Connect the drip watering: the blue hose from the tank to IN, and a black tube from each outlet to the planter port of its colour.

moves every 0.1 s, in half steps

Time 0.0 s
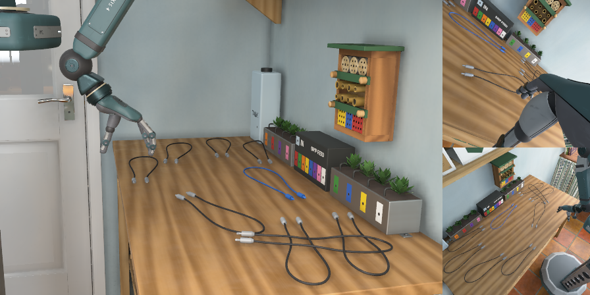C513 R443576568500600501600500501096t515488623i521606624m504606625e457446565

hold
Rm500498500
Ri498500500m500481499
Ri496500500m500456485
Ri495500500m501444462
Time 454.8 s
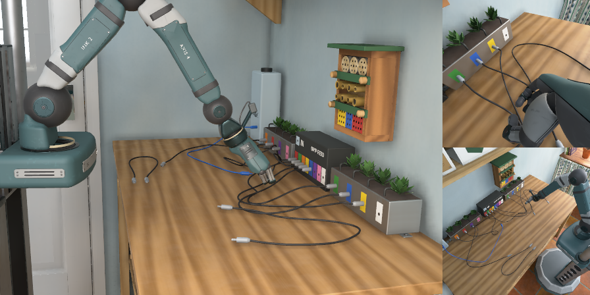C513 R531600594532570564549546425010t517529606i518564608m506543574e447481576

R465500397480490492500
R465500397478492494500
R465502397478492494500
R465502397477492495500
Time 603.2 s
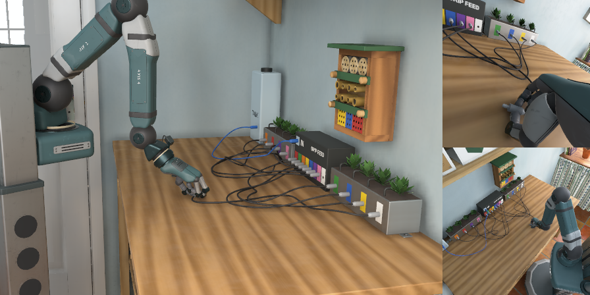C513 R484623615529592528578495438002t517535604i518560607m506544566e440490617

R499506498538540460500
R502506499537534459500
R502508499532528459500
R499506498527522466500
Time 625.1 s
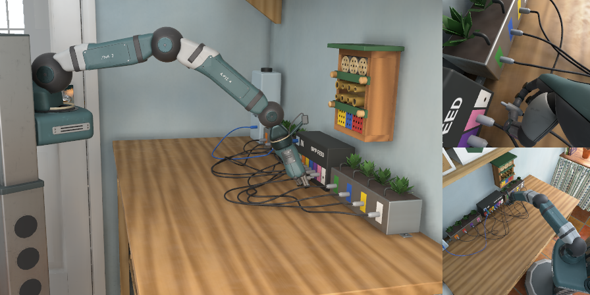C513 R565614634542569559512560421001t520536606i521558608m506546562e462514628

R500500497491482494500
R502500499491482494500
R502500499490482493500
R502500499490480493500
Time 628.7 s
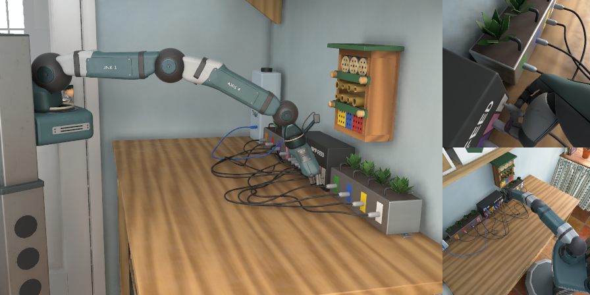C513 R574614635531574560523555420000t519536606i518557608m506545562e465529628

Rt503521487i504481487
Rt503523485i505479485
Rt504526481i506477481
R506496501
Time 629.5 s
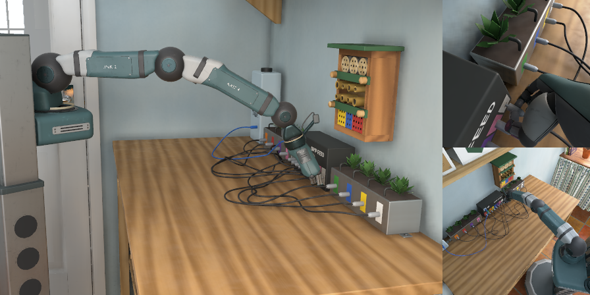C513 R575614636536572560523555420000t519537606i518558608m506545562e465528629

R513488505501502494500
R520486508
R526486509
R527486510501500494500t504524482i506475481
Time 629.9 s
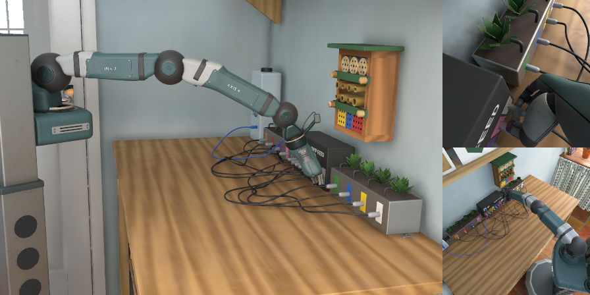C513 R577614636537571560523556420000t517538605i518559608m506545562e465531629

R526488509
hold
R519490509
hold
hold
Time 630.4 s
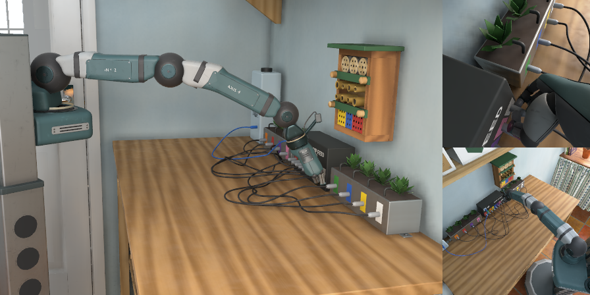C513 R577614636538571560522556420000t516538605i518559609m506545562e465533629

R512494506
R505496504
R500498500
R496500501
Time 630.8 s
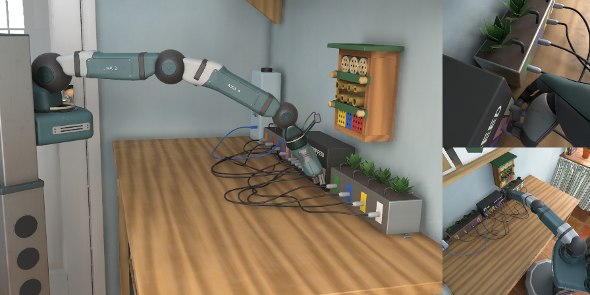C513 R577614636538570560523555420000t517538605i518559609m506545562e465530629

hold
R498498501
hold
hold
Rt502513492i503485491
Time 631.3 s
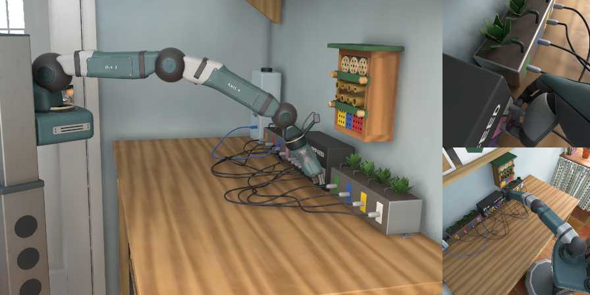C513 R577614636538571560524555420000t518538605i518558609m506545562e465529629

Rt499500500i500499500
Rt500498500i500502500
Rt500496500i499504499
Rt500490500i499509498m500499503
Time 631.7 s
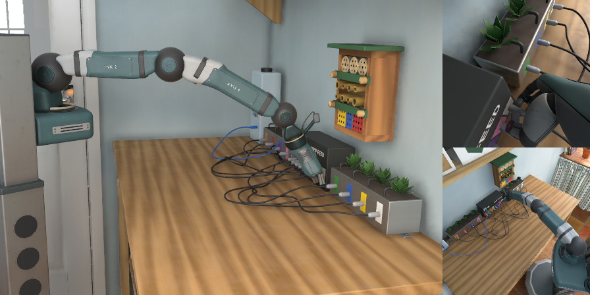C513 R577614636538570560524555420003t517536606i518561609m506545562e465528629

Rt498477503i497522499m500498507
Rt497481503i497519500m500499509
Rt498487502i498511501m500499507
Ri500501500m500501505
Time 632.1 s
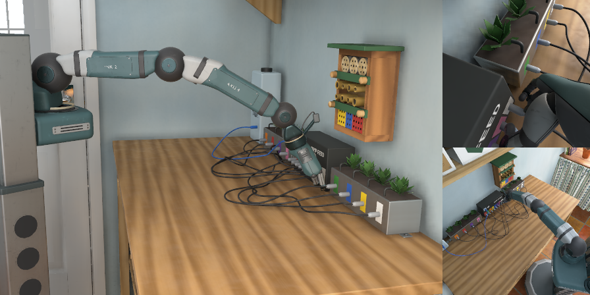C513 R577614636538570560524555420032t515515608i515581609m506543571e465528629

Rm500500503
hold
R500500500500500500500
Rm500500501
hold
R494492492500502500500
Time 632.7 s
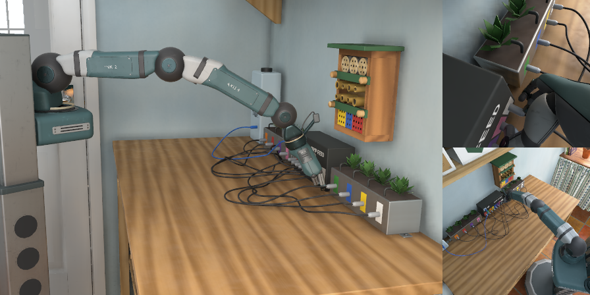C513 R577614636538570560524555420032t515514608i516579609m506543574e465528629

R484478482m500501501
R471466477500504500500
R459462480
R448462483500502500500
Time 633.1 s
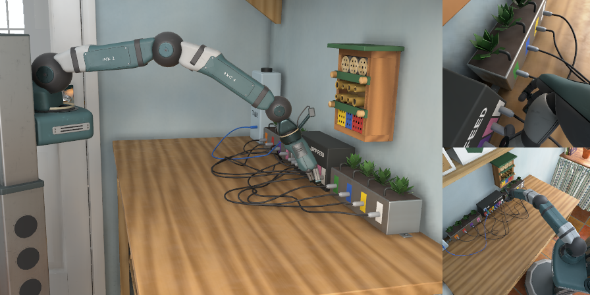C513 R571608632540570559522555420032t515514608i516579609m506544575e463516627

R442462485500502500500
R443464486
R450468489501502502500
R465478493
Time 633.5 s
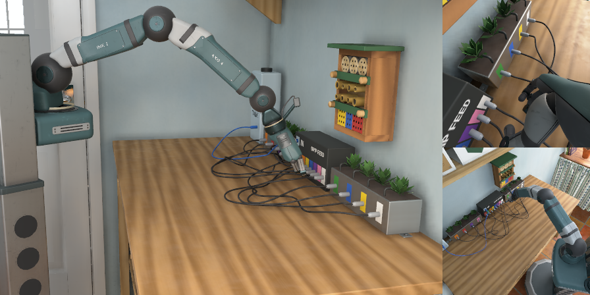C513 R560601629541570558521555419032t515514608i516579609m506544575e457499626

hold
hold
R500502500500500500500
hold
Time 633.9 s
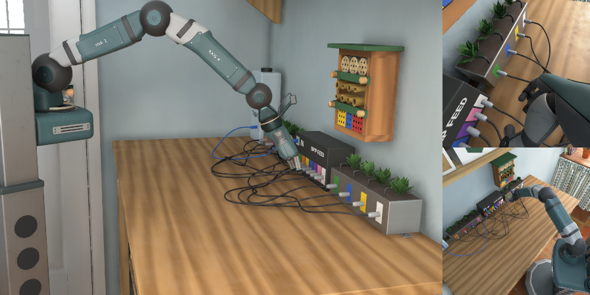C513 R558599629541570558520555419032t515514608i516579609m506544575e456497626

hold
R480490500496494498500t500496508i499508514
R458480500492486496500t500491514i499509515
R436466499488480494500t501491513i500508512
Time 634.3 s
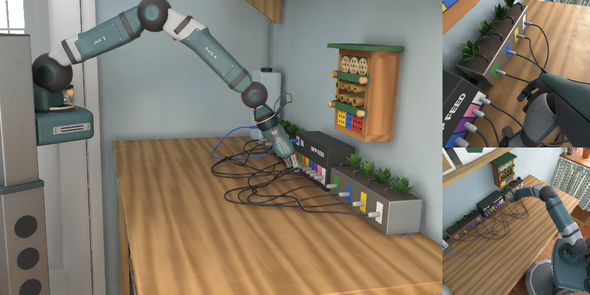C513 R554598629540571558525553419040t515511616i514587620m506544575e453492626

R421460500485476493500t500494508
R414458500484474494500
R411458503483474493500
R409456504483472493500
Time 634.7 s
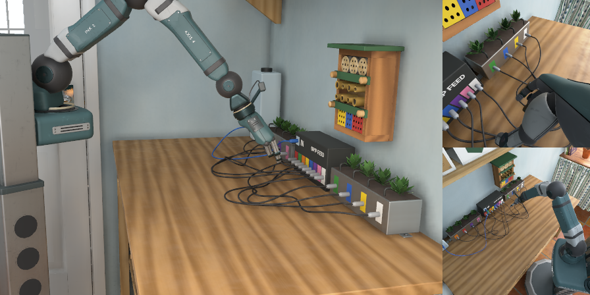C513 R536589629533575557542542419047t515505624i515589624m506544575e441477626

R409456504481472494500
R409456504481472494500
R409456504480474492500t500499500
R409454504480474492500
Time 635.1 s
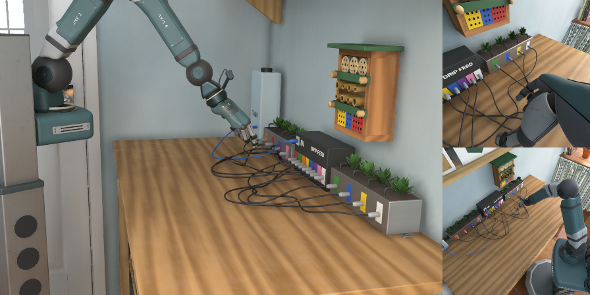C513 R517580629527581551560527425047t515505624i515589624m506544575e426464626

R411456503480474492500
R416460503481476494500
R426464504482480496500
R441470503486484498500
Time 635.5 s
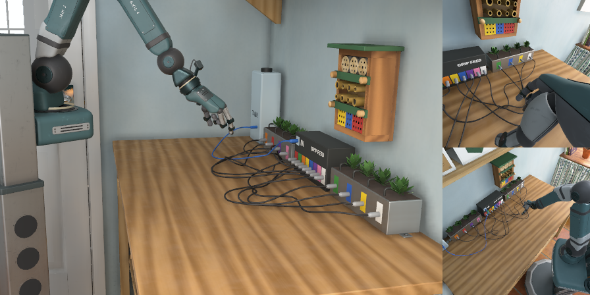C513 R501573629524586545572515432048t515504624i515589624m506544575e408455627

R455478503489488498500
R477490502494492499500
hold
R501500502
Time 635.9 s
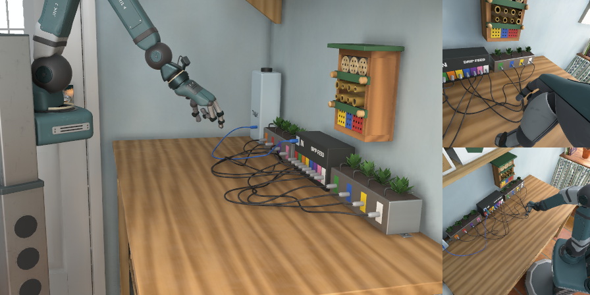C513 R493569629522589541577509437048t515504624i515589624m506544575e401453628

hold
hold
hold
R500500500500500500500
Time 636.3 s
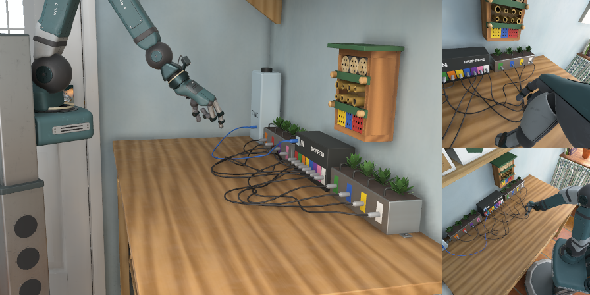C513 R493569629522589541577510437048t515504624i515589624m506544575e401453628

hold
hold
hold
hold
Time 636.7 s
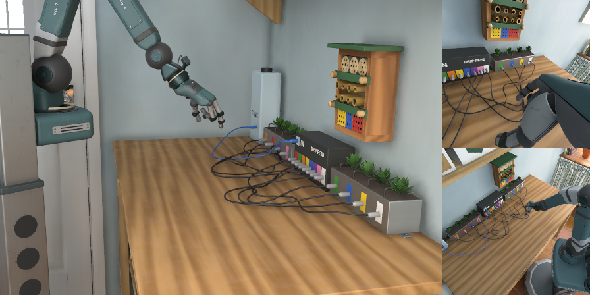C513 R493569629522589541577510437048t515504624i515589624m506544575e401453628

hold
hold
hold
hold
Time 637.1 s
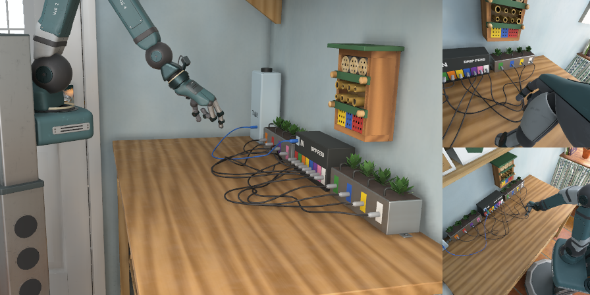C513 R493569629522589541577510437048t515504624i515589624m506544575e401453628

done
